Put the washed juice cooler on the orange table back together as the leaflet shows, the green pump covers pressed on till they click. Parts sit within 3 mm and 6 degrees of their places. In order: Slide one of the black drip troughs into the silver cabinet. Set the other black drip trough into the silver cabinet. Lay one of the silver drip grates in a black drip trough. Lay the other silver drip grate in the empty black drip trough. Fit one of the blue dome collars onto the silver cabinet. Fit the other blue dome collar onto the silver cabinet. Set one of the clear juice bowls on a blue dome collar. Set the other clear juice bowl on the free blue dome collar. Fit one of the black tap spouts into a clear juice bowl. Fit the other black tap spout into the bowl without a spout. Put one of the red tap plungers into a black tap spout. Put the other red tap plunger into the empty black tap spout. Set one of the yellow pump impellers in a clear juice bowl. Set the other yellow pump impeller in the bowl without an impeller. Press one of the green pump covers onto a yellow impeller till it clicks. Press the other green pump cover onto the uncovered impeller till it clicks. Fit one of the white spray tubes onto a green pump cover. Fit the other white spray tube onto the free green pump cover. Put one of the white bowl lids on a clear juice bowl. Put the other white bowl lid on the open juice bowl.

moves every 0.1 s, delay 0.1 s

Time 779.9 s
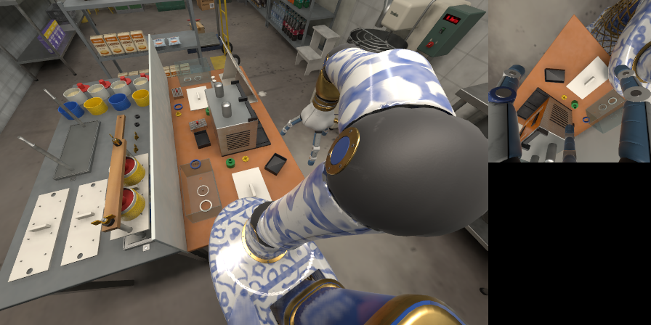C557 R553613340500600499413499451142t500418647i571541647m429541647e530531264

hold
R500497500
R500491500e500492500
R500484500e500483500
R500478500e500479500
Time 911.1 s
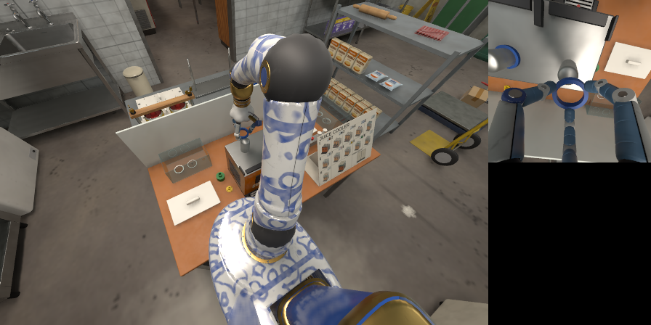C557 R501639374500600500401500483050t500468646i529517646m471517646e519535306

R501501499
hold
hold
R501505501500500499500
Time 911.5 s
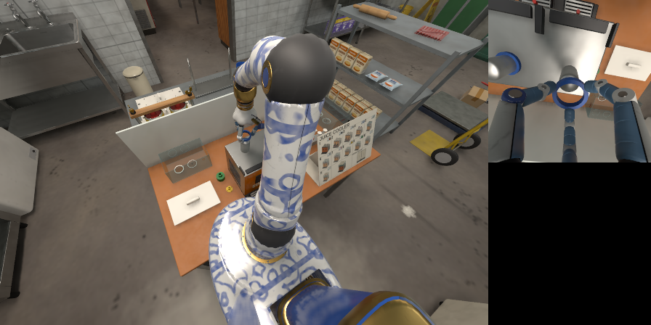C557 R503640372501600500401500484050t500468646i529517646m471517646e519535305

R501510501
R501512500500500499500
R501511500500500499500
R501511500
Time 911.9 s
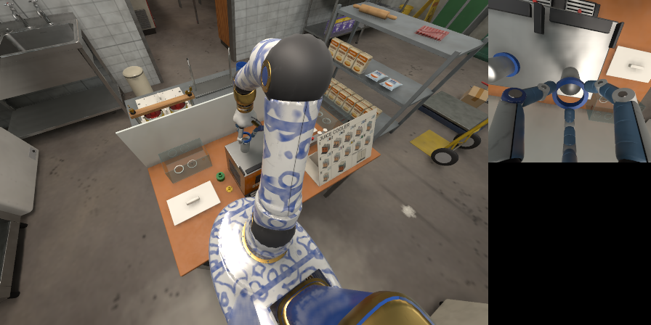C557 R503643372502600499401502484050t500468646i529517646m471517646e519536307

R500511500
R500510500
R500510500
R500515500
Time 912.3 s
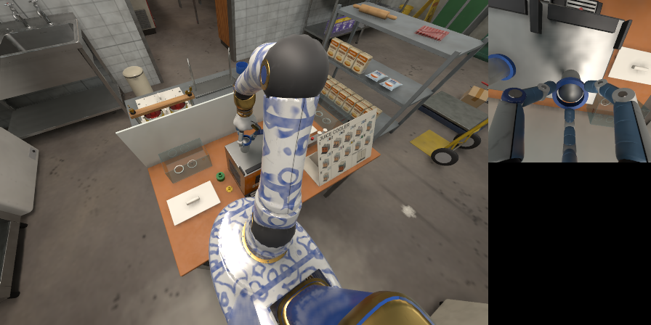C557 R503648373502600499401502484050t500468646i529517646m471517646e519537310

R500520500
R500522500
R501521500
R501515500
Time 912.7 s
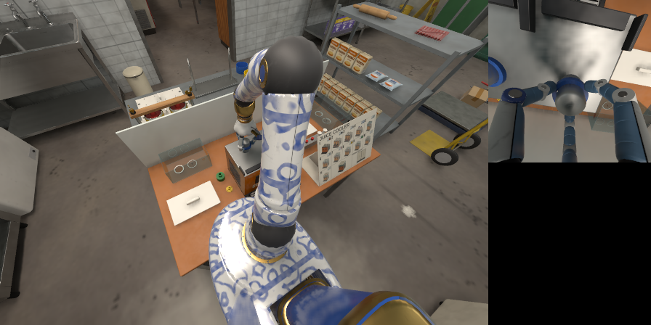C557 R503656372502600499401502483050t500468646i529517646m471517646e519540315

R500510500
R500508500
R500507500
hold
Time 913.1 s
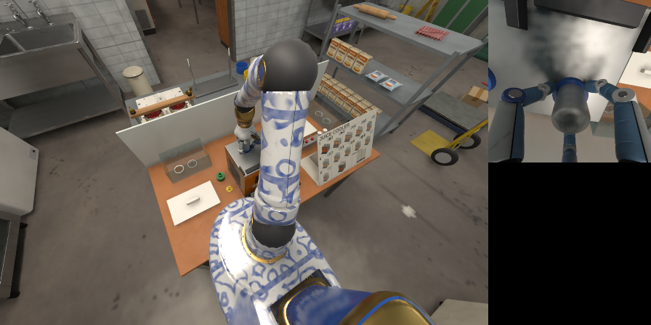C557 R503662372502600499401502484050t500468646i529517646m471517646e519541318

hold
Rt500512496i485491495m515491494
Rt500504499i495497499m505497499
Rt500499500i501500500m499500500
Rt500499500i501501500m499501500
Rt500498500i501501500m499501500
Rt500498500i502501500m498501500
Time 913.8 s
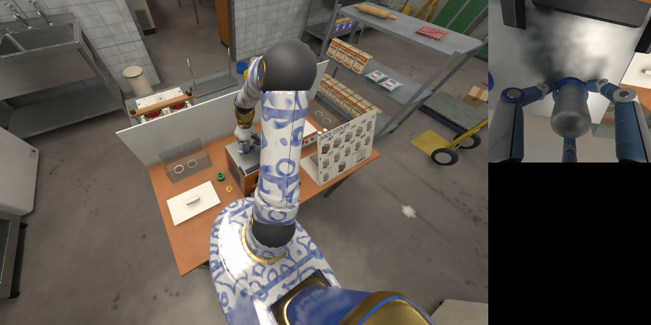C557 R503663372502600500401502483054t500466646i531518646m470518646e519542318

Rt500494500i505503500m495503500
Rt500494500i506503500m494503500
Rt500495500i507503500m493503500
Ri505503500m495503500
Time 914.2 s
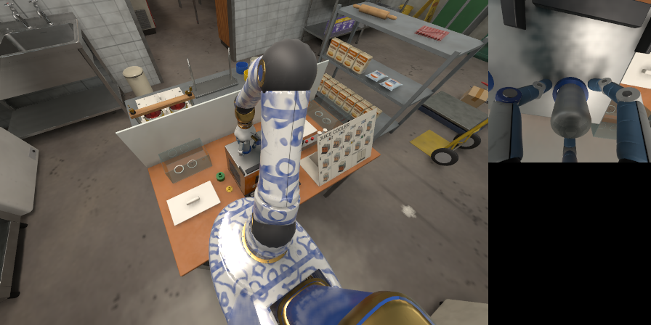C557 R503663372502600500401502483065t500460646i536521646m465520646e519542318

Ri504502500m496502500
hold
Ri501501501m499501501
Rm500500501
Ri500500501
R500499500t500495500i504502500m497502500
R500489500t500489500i509506500m491505500
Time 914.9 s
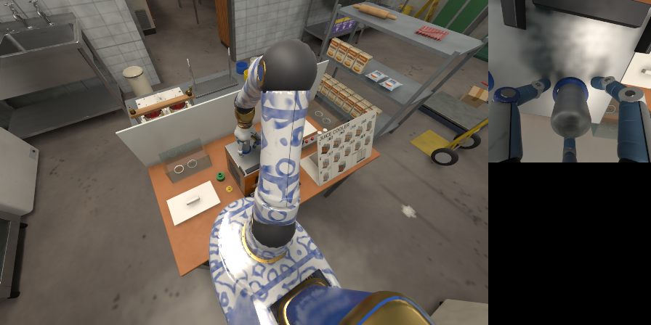C557 R503663372502600500401502483071t500459646i539523647m461522647e519542318

R500476500500501500500t500485501i512507500m488507500
R497463500500506500500t500483501i513508500m487508500
R491455502500511500500t500486500i511506500m489507500
R476457505500516500500i506503499
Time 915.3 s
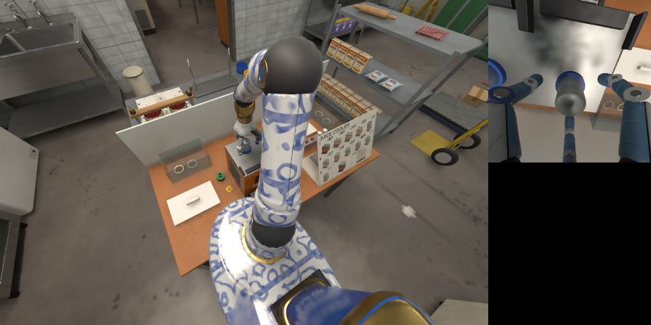C557 R503653372502600500401502487100t500443647i551530647m450529647e519538312

R460465507500519500500
R449477509499519500500
R444488509499518501500
R442499509500518501500
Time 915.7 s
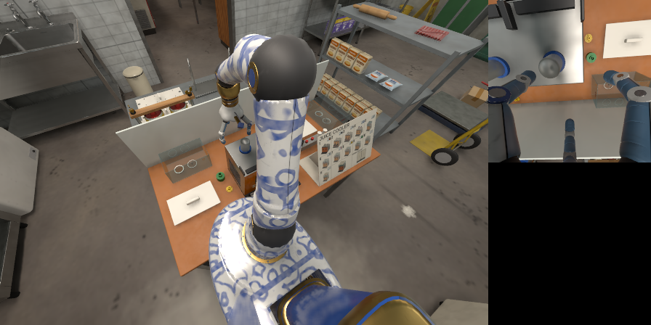C557 R488637376503600500401503514115t500435647i557533646m443533647e513537309

R443507509500517501500
R445517509501517501500
R447525509501517501500
R450530508500517501500
